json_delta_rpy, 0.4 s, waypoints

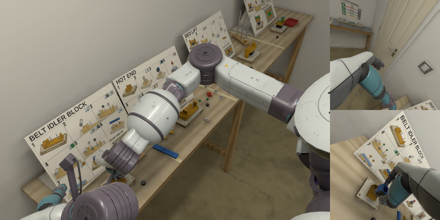R 751 -26 103, -8 -34 -94, 97 -25 1, 20, tips 22 30 153, 22 86 155, 8 56 79. L 698 343 424, 66 -44 -61, -42 -89 19, 119, tips 21 13 152, 30 -130 154, 6 -130 154. Base. Camera 294 543 1017, 31 -69 -65, -91 -41 0

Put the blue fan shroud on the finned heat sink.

{"right": {"position": {"x": 1.8, "y": -3.5, "z": -5.6}, "rotation": {"roll": 0.0, "pitch": -0.1, "yaw": 0.0}, "grip": 0.04, "thumb": {"thumb_x": 0.7, "thumb_y": 10.1, "thumb_z": -2.0}, "index": {"index_x": 2.0, "index_y": -10.5, "index_z": -2.1}, "middle": {"middle_x": 0.0, "middle_y": 0.1, "middle_z": 0.0}}, "left": {"position": {"x": -0.1, "y": -0.1, "z": 0.1}}, "base": {"forward": 0.0, "left": -0.1, "turn_left": 0.0}}
